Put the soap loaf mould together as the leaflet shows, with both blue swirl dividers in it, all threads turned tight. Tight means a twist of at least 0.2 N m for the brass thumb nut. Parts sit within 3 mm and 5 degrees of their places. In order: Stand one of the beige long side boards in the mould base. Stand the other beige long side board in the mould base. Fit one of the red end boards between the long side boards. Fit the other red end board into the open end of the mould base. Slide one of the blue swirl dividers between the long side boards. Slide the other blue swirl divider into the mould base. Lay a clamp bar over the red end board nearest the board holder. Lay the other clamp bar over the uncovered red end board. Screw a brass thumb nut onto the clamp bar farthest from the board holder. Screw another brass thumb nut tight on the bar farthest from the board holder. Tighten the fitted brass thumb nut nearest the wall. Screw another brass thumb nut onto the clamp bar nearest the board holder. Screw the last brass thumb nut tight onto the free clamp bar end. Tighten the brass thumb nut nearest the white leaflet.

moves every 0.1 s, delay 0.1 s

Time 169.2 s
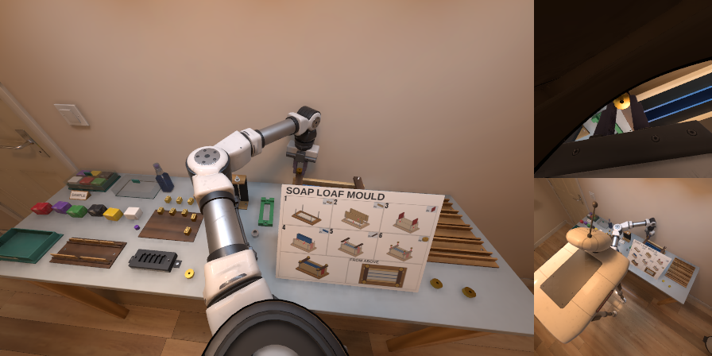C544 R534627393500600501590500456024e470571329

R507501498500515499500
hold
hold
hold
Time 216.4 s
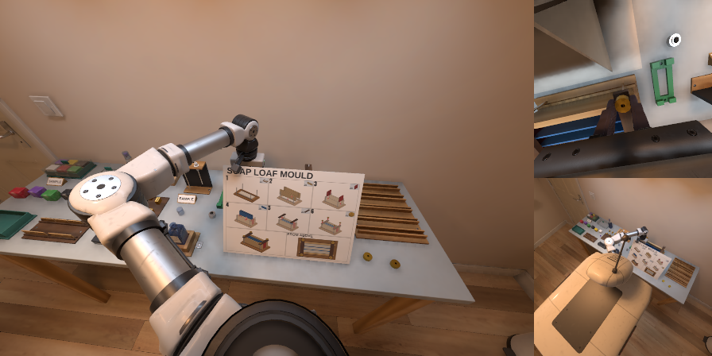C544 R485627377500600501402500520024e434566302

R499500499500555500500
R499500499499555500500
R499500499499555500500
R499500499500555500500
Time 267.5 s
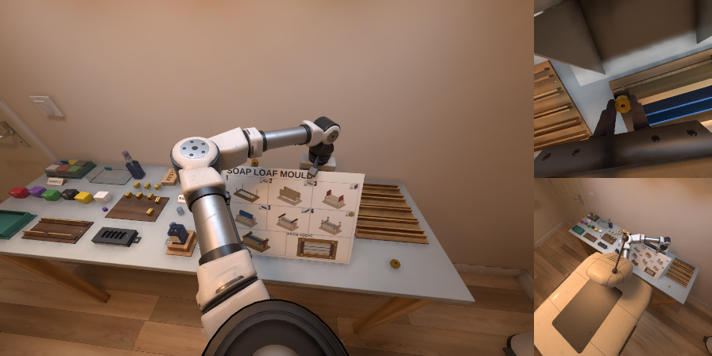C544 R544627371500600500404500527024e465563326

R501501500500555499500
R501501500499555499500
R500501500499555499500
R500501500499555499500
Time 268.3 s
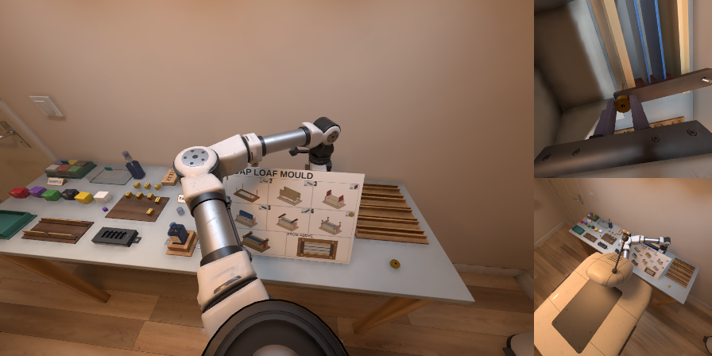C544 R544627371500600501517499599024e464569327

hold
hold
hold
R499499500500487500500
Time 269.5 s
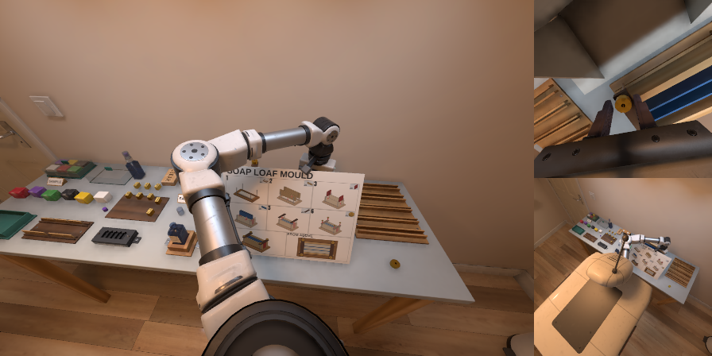C544 R544627371502600500405502530036e464565326

R500499500500438501500
R500499500500438500500
R500500500500438500500
R500500500500438500500
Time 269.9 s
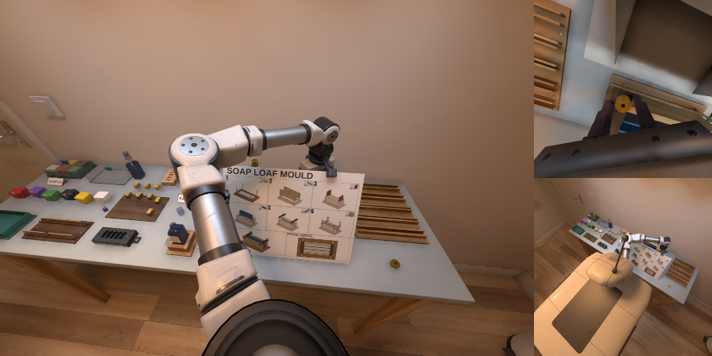C544 R544627371501600500411501454036e465561326

R500500500499438501500
R500500500499451500464e503495500
R500500500500474500500
hold
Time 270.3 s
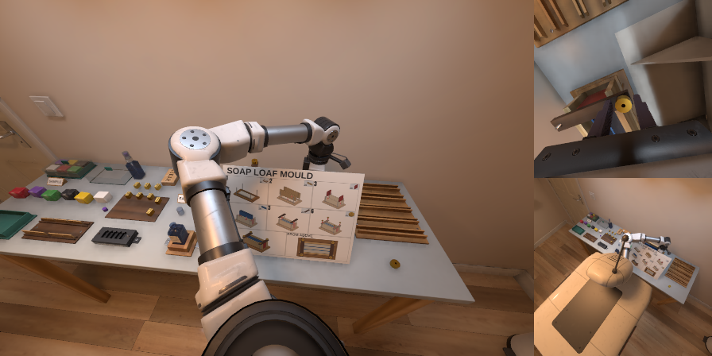C544 R544627371501600500479500402036e466557325

R500500500
hold
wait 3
R500500500500525501500
R500500501500550501500
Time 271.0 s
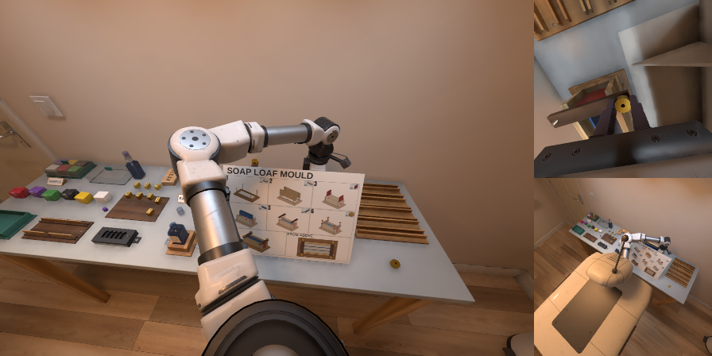C544 R544627371501600500481500402024e466557325

R500500501500561500500
R500500501500561500500
R500500500500561500500
R500500500500562500500
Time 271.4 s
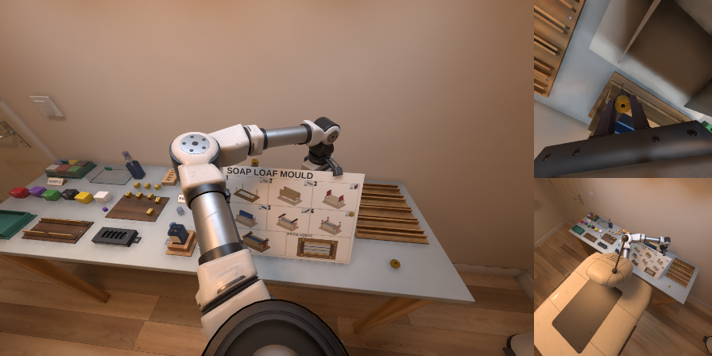C544 R544627371501600500417501444024e465560326

R500500500500562500500
R500500500500562500500
R500500500500561500500
R500500500499561500500
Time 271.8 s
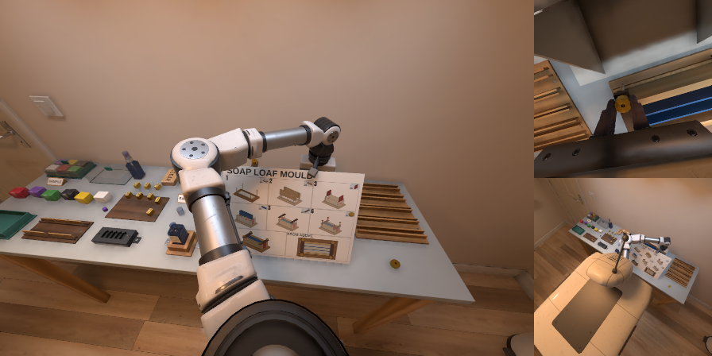C544 R544627371500600501404500529024e465564326

R500500500499562500500
R500500500499562500500
R500500500499562500500
R500500500499558500512
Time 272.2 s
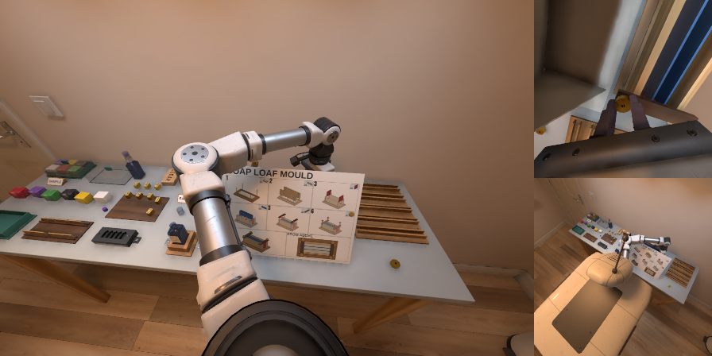C544 R544627371500600501462500592024e464567327

R500500500499537500500
R500500500499514500500
hold
R500500500500496500500
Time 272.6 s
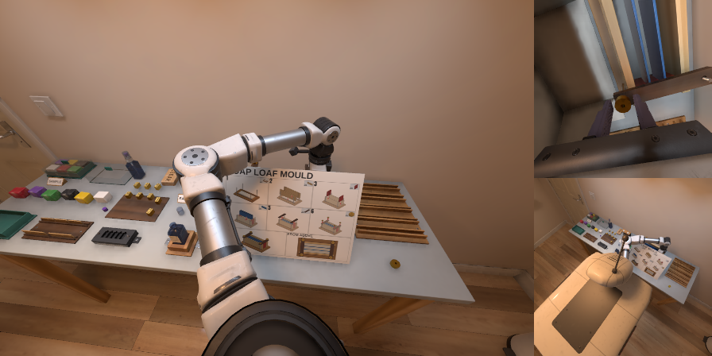C544 R544627372500600500516499599036e464569327

R500500500500475500500e499501500
R500500500500452500500
R500500500500440500500
R500500500500438500500
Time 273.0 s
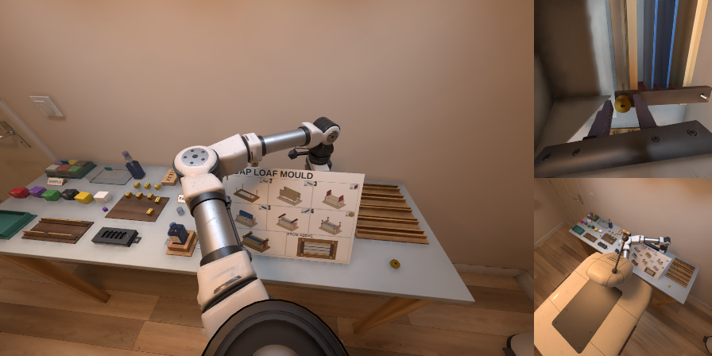C544 R544627372501600500482500598036e464569327

R500500500500438500500
R500500500500438501500
R500500500501438501500
R500500500501438500500
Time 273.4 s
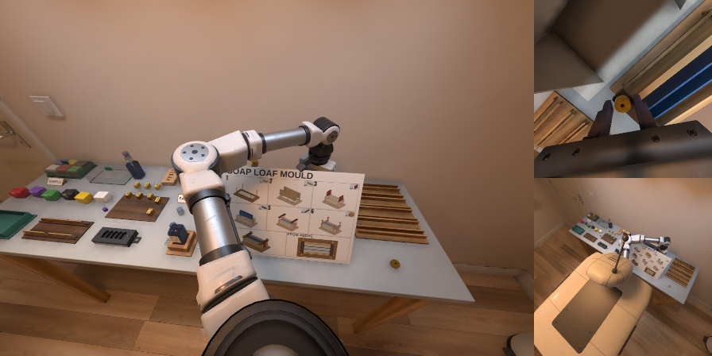C544 R544627372501600500412501547036e465565327

R500500500501437500500
R500500500500437500500e501493499
R500500500500438500500
R500500500500438500500
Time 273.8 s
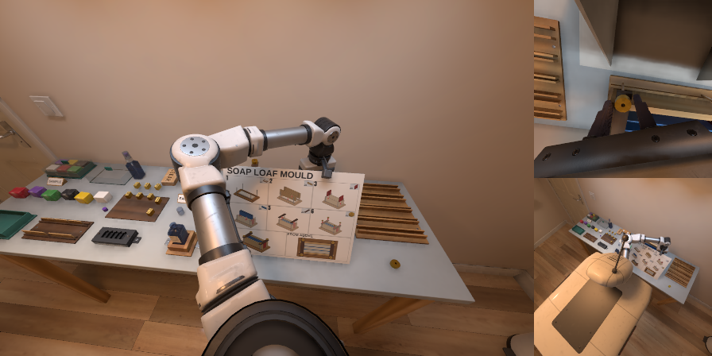C544 R544627372500600501408501460036e465561326

R500499500501438500500
R500500500500442500464
R500500500500462500500
hold
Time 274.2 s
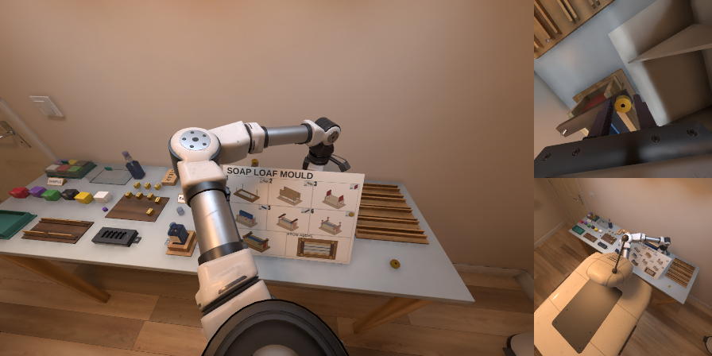C544 R544627371500600501471501404036e466557325

hold
hold
R500500501500500500500
R500500501500504500500
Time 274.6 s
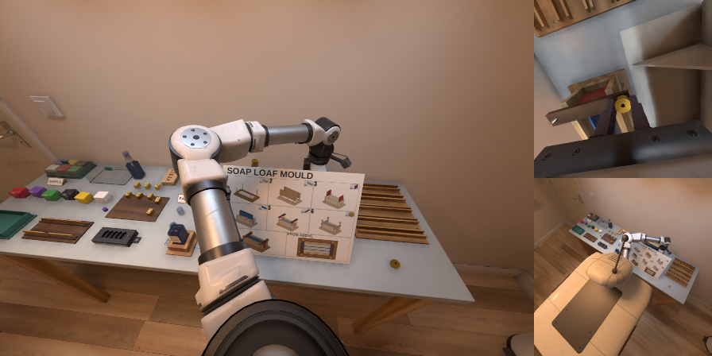C544 R544627371500600501484501401025e466556325

R500500501500525500500
R500500500500548500500
R500500500500560500500
R500500500500562500500
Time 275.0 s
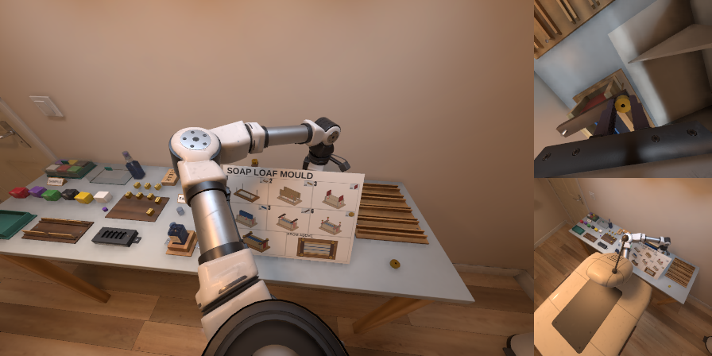C544 R544627371500600501452501412024e466558325

R500500500499562500500e497514502
R500500500499562500500
R500500500499562500500
R500500500499563500500
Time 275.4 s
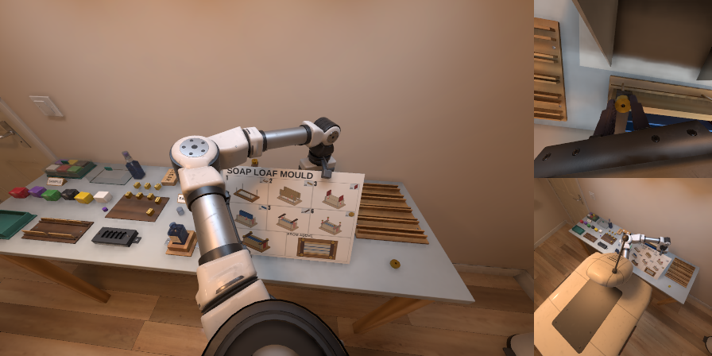C544 R544627371501600501402501482024e465563326

R500501500499563500500
R500501500499562500500
R500501500499562500500
R500501500499563500500
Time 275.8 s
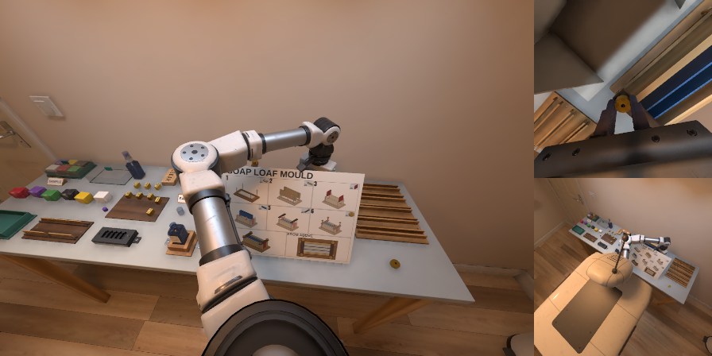C544 R544627371501600501425500566024e464566327

R500501500499563500500
R500501500499558500512
R500501500499537500500
R500501500499515500500
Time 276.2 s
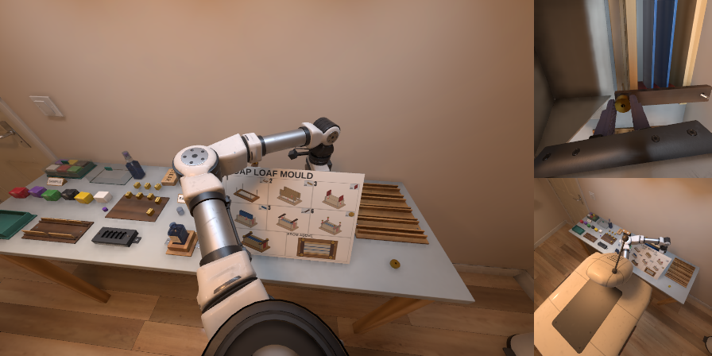C544 R544627371501600501503499600024e464569327

hold
hold
hold
hold
R500500500500475500500
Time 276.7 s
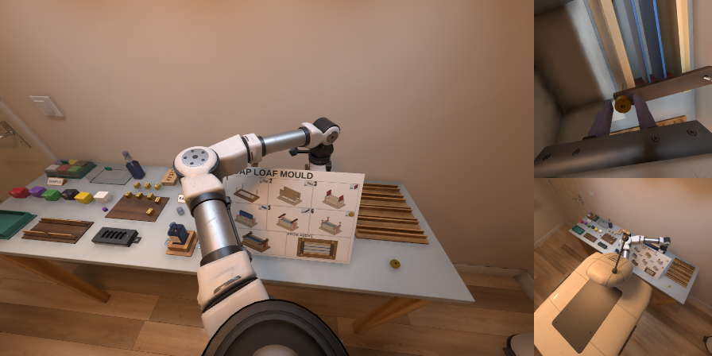C544 R544627371501600500516500599036e464569327

R500499500500450500500
R500499500500438500500e501496500
R500500500500438501500
R500501500500438501500
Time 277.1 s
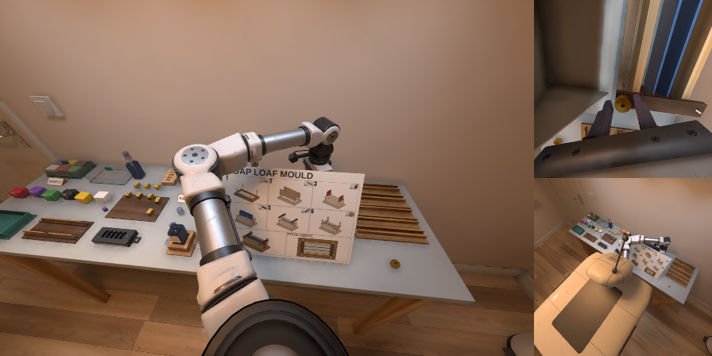C544 R544627371501600500460500592036e464568327

R500500500500438500500
R500499500500437500500
R500499500500437500500
R500500500500438501500
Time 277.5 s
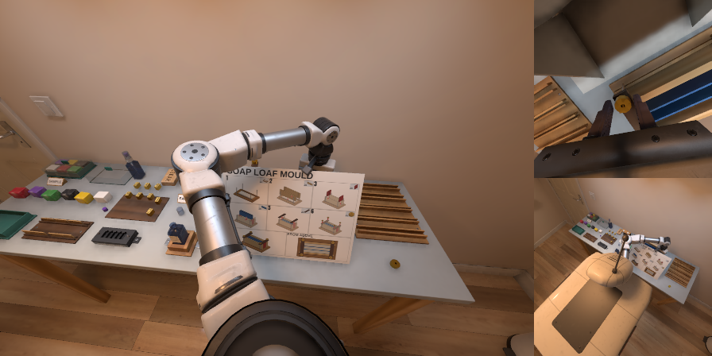C544 R544627371501600500407501537036e465565326

R500500500500438501500
R501500500500438500500
R500500500501438500500e501492499
R500500500500438501500
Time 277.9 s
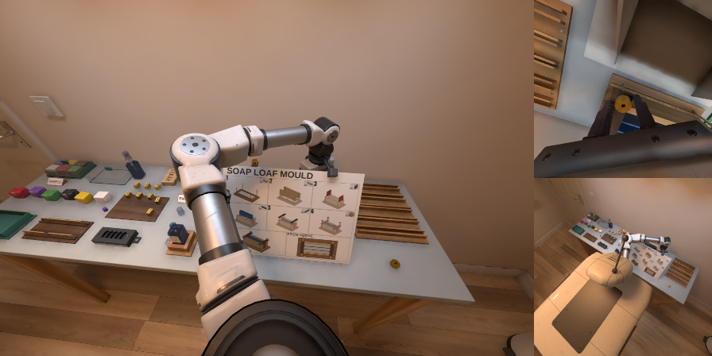C544 R544627371501600500419501441036e465560326

R500500500500442501464
R500500501500462500500
hold
hold
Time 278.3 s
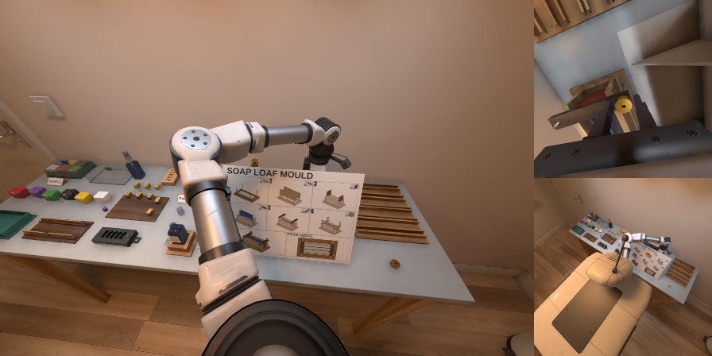C544 R544627372501600500482500402030e466557325

R500500501500500500500
hold
R500500501500504500500
R500500501500522500500
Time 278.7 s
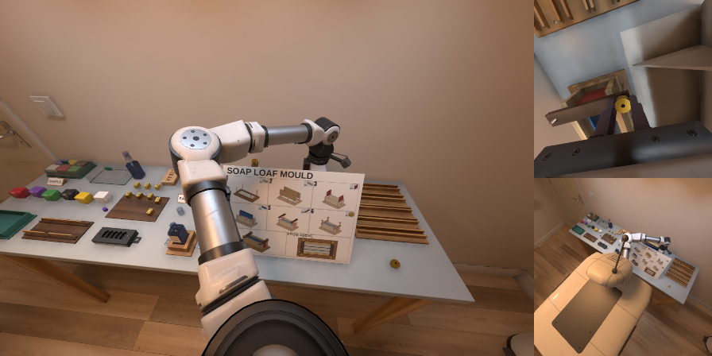C544 R544627371501600500485500401024e466557325

R500500501500542500500
R500500501500553500500
R500500501500556500500
R500500501500557500500
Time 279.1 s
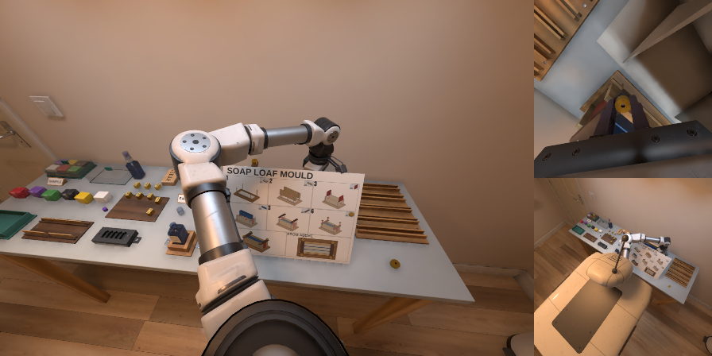C544 R544627371501600500433501426024e466559326

R500500501500556499500
R500500501500556499500
R500500501500556499500
R500500501500556499500
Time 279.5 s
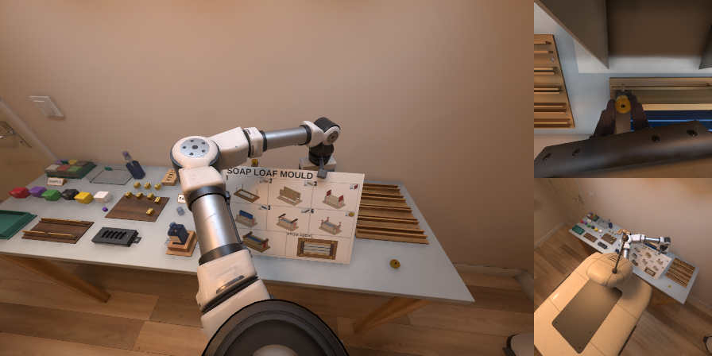C544 R544627371501600500401501486024e465563326

R500501501500556499500
R501501501499556499500e499512502
R501501501499556499500
R501501501499556499500
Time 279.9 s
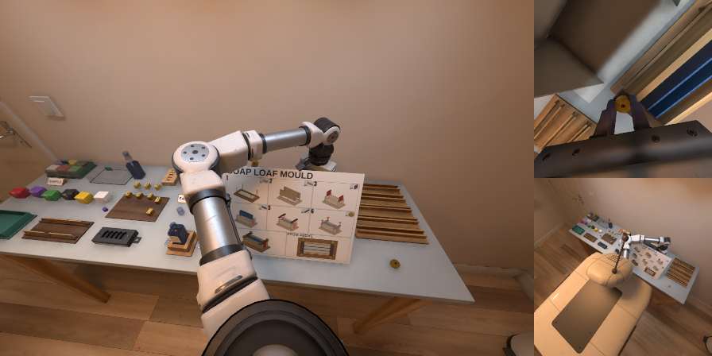C544 R544627371500600500421500561024e465566327

R501501500500556499500
R501501500500556499500
R501501500499552499512
R501501500499534499500
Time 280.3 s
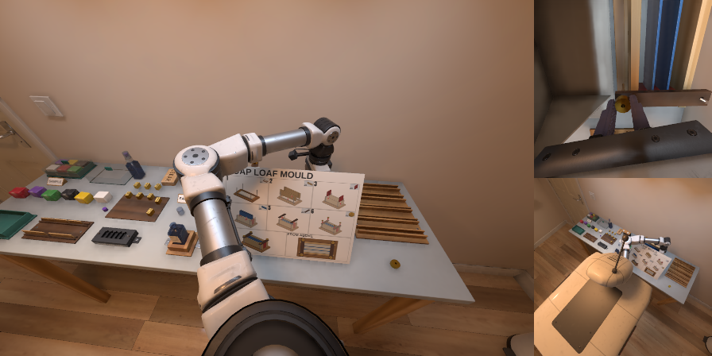C544 R544627371500600501498499600024e464569327

hold
hold
R500500500500496500500
R500499500500475500500
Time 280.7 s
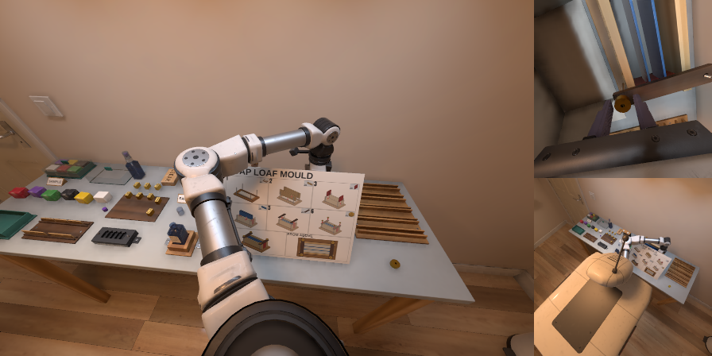C544 R544628371501600500518500598036e464570327

R500499500500453500500
R500500500500440500500
R500500500500438501500e500495499
R499500500500438501500
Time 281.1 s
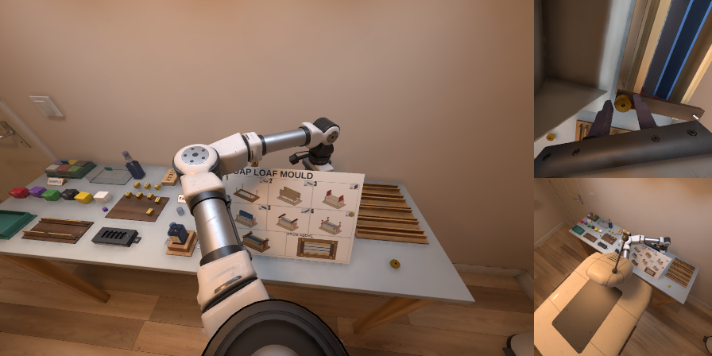C544 R544627371501600500452501588036e464568327

R500500500500438500500
R500500500500437500500
R500500500500438500500
R500500500500438501500
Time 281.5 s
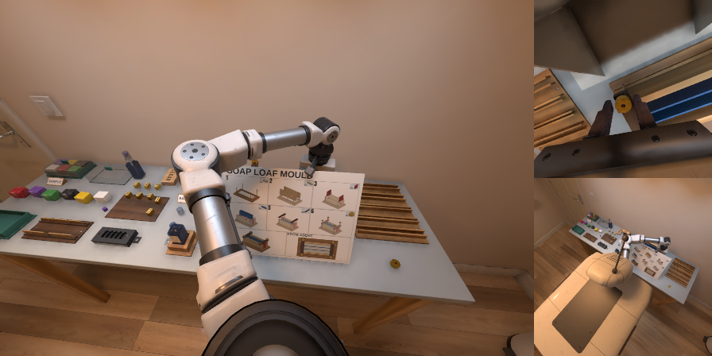C544 R544627371501600500404501529036e465565326

R500500500500438501500
R500499500500437500500e501492499
R500500500500437500500
R500500501500438501500
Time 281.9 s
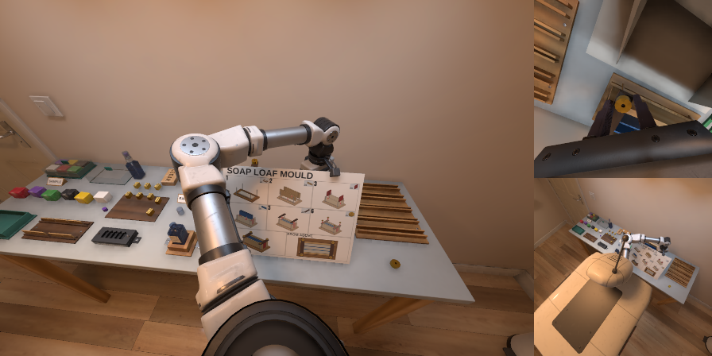C544 R544627371501600500418501443036e465561326

R500500500500442501464
R500500500500463500500
R500500500500485500500
hold
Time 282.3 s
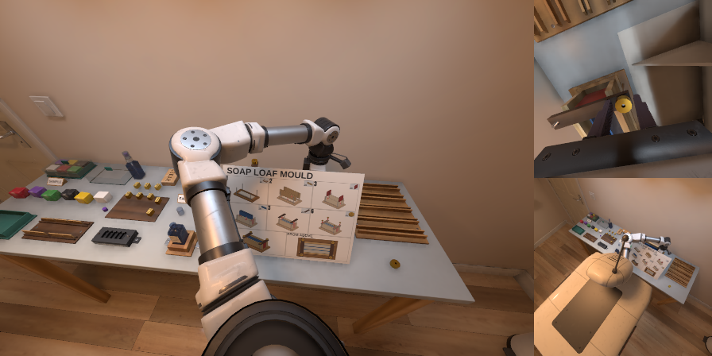C544 R544627372501600500481500402031e466557325

R500500501
hold
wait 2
R500500501501525500500
R500500501501550500500
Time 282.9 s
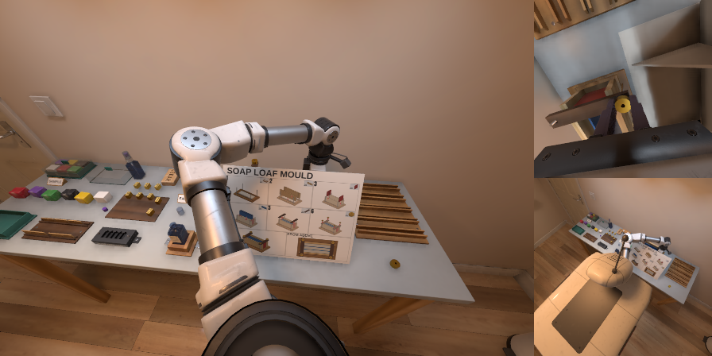C544 R544627371501600500482500402024e466557325

R500500501501561500500
R500500501500562500500
R500500501500562500500
R500500501500562500500e497513502
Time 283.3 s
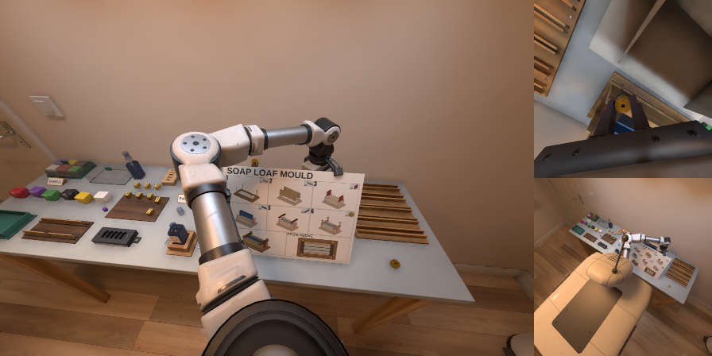C544 R544627371500600500418500443024e466561326

R500500501500562499500
R500500501499562499500
R500500501499562500500
R500501501500562500500
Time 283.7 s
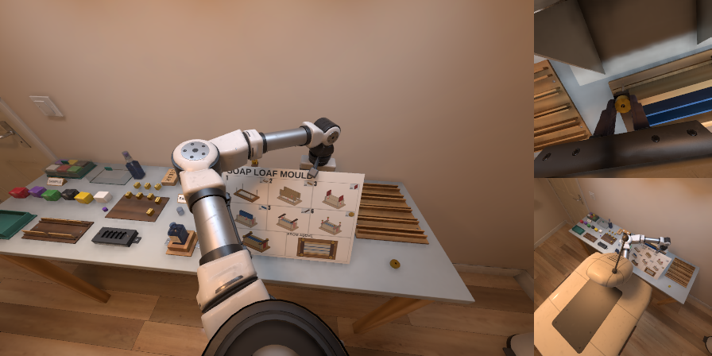C544 R544627371500600500404500528024e465565327

R500501501499562499500
R500501501499562499500
R500501501499562499500
R501501500499558500512
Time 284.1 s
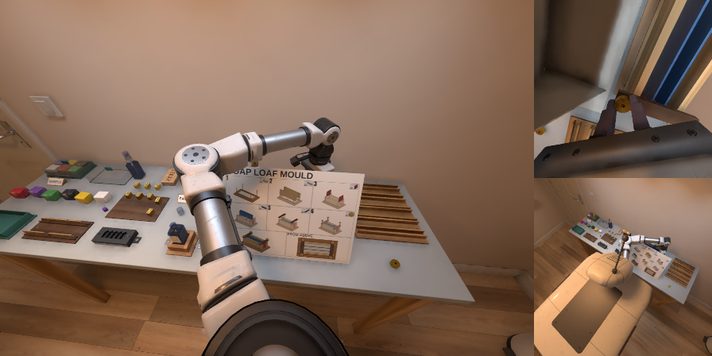C544 R544628372500600500461500592024e465568327

R501500500499537500500
hold
hold
R500501500500496500500
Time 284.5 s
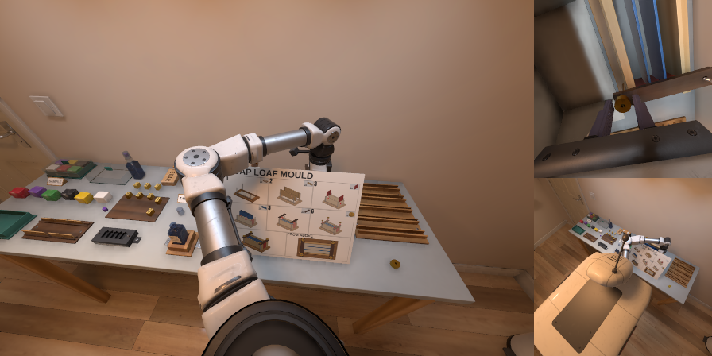C544 R544627372500600500515500599036e465569327

R500500500500476500500
R500500500500453500500
R500500500501440500500
R500500500501438500500e499496499
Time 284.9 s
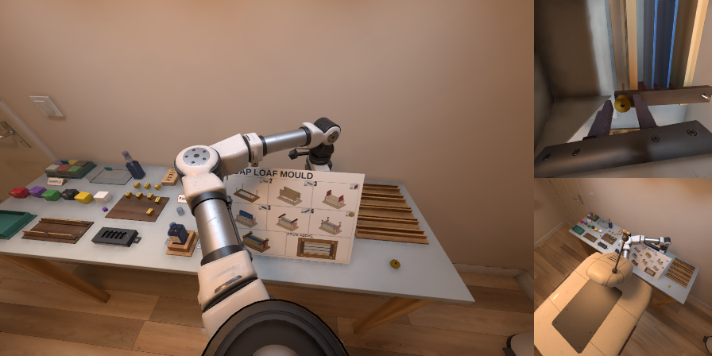C544 R544628372500600500482500598036e465568327

R500500500501438500500
R500500500500437500500
R500500500500437500500
R500500500500438500500
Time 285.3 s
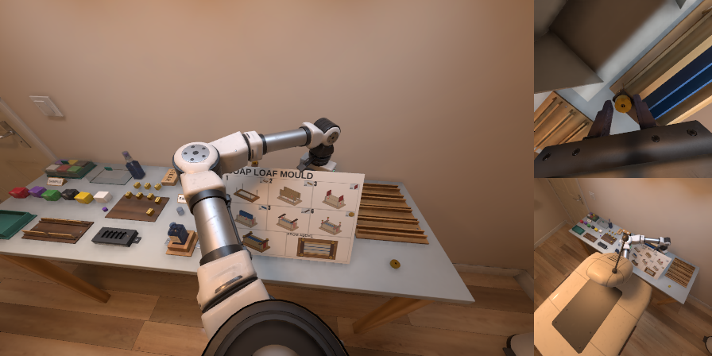C544 R544628371500600500412500547036e465566327

R500500500501438500500
R500499500501438501500
R500499500500438500500
R500500500500438500500
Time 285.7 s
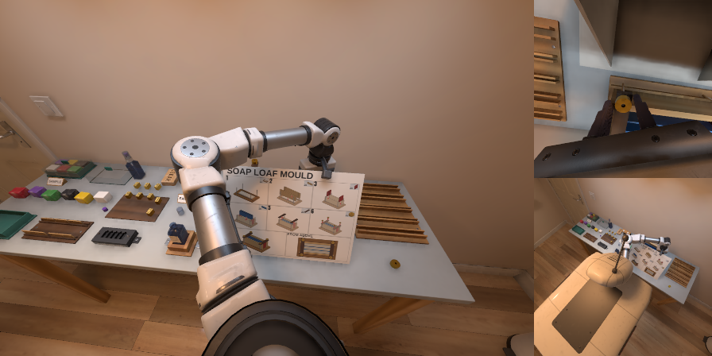C544 R544628372500600501408501461036e465562326

R499500501501437500500
R500500500501441500464e502492499
R500500500500463500500
R500500500500486500500
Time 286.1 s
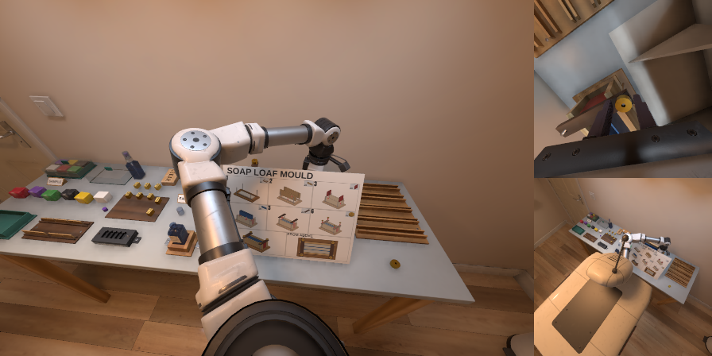C544 R544628372500600501472501404036e466558325

hold
hold
R500500501500500500500
R500500501500504500500
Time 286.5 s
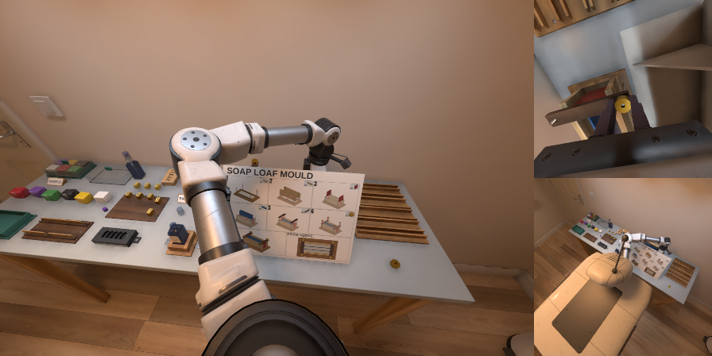C544 R544628371500600501484501401025e466557325

R500500501500525500500
R500500501499548500500
R500500501499560500500
R500500501499562500500
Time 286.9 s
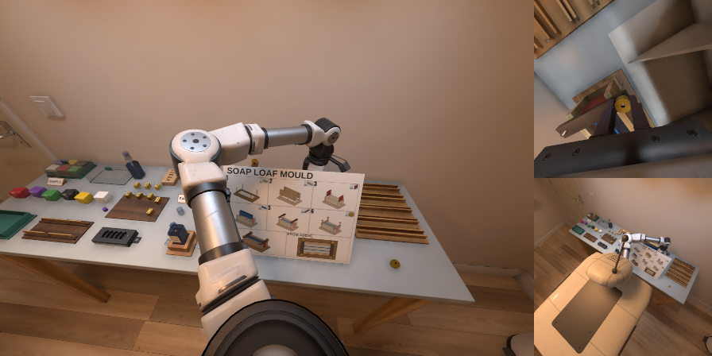C544 R544628371500600501462501407024e466559326

R500500501500563500500
R500500501500563500500
R500500501499563500500
R500500501499563500500
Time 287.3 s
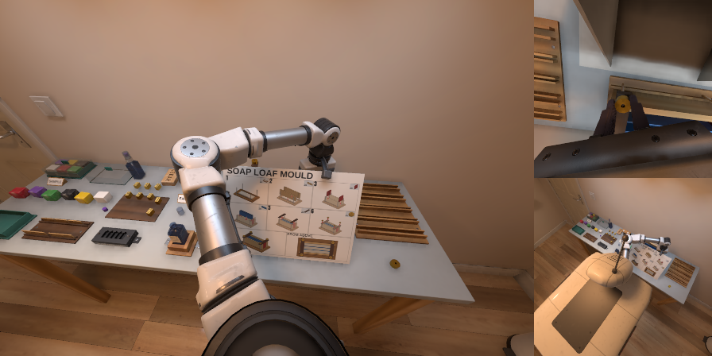C544 R544628371500600501402501482024e465563326

R500500501499563500500
R500500501499563500500
R500500501499563500500
R500500501499563499500
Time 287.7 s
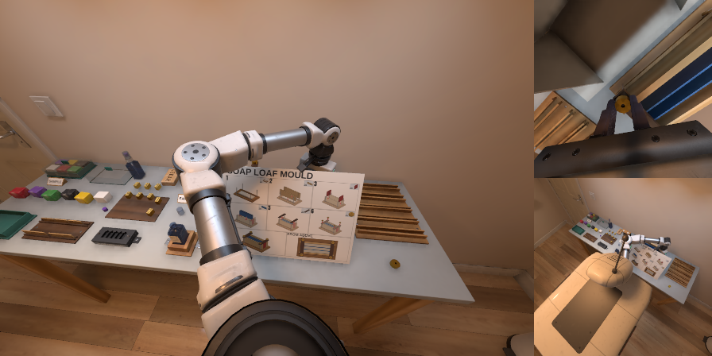C544 R544628371500600500424500565024e465566327

R500500500499564499500
R500500500499559499512e499510501
R500500500499538500500
R500500500499515500500
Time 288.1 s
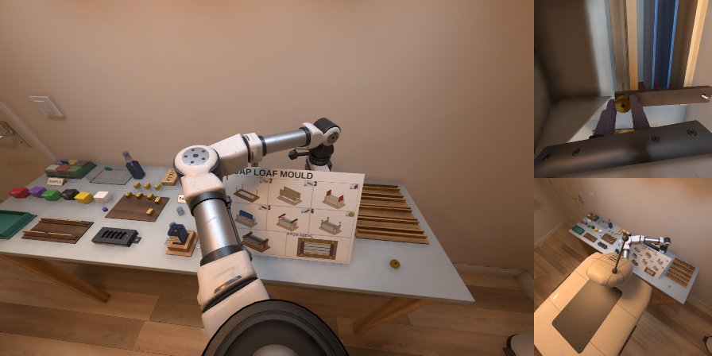C544 R544628371500600501502499600024e464569327

hold
hold
hold
R501500500
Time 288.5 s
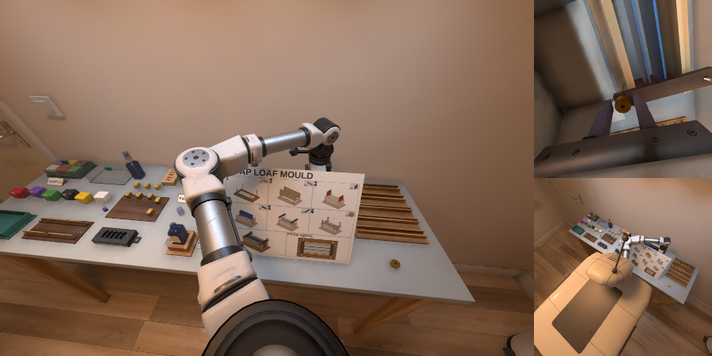C544 R543628372500600500516500599036e464570327

hold
hold
hold
R500500500500475500500
